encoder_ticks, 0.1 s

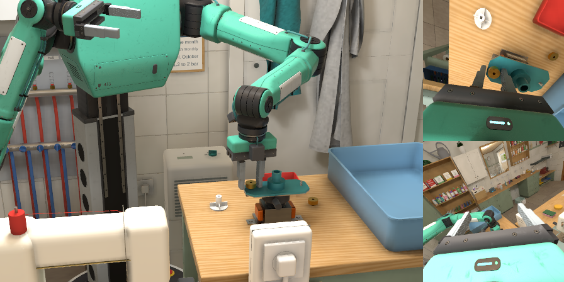R joints 42 34 -3 141 -118 73 28, 500 -168 504, 73 68 -7, 67 -72 -17, 110. L joints 78 25 -88 87 -100 86 -133, 626 85 110, -1 -1 -100, 25 97 -1, 35. Torso joints 743. Base. Camera 1683 -672 733, -79 48 -37, 52 85 0
2527,2432,2017,3652,702,2884,2368,110,2937,2338,1047,3042,907,3026,539,35,743,0,0,2048

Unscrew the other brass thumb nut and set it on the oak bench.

2527,2432,2018,3652,702,2884,2368,110,2936,2338,1047,3043,906,3027,552,35,743,0,0,2048
